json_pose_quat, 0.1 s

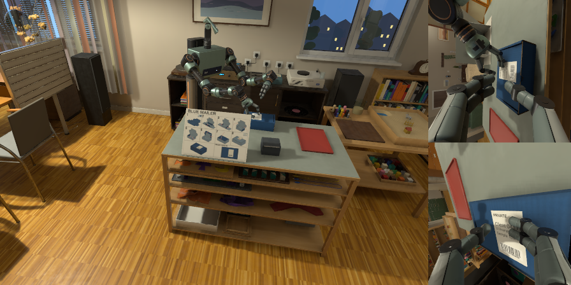R 774 -107 904, 57 35 -74, -64 -38 -67, 30, tips 0 -24 145, 12 23 147, -12 23 146. L 689 51 993, 31 -82 -48, -30 40 -87, 16, tips 0 17 145, 12 -16 146, -12 -16 147. Base. Camera 1857 -1515 1754, -62 57 -54, 66 75 3
{"right": {"position": [0.774, -0.107, 0.904], "rotation": [0.312, -0.813, 0.459, -0.176], "gripper": 0.030, "thumb": [0.000, -0.024, 0.145], "index": [0.012, 0.023, 0.147], "middle": [-0.012, 0.023, 0.146]}, "left": {"position": [0.689, 0.051, 0.993], "rotation": [0.055, -0.212, 0.834, -0.506], "gripper": 0.016, "thumb": [0.000, 0.017, 0.145], "index": [0.012, -0.016, 0.146], "middle": [-0.012, -0.016, 0.147]}, "base": [0.000, 0.000, 0.000]}

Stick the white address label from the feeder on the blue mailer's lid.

{"right": {"position": [0.743, -0.070, 0.901], "rotation": [0.311, -0.814, 0.459, -0.173], "gripper": 0.033, "index": [0.012, 0.029, 0.148], "middle": [-0.012, 0.024, 0.147]}}
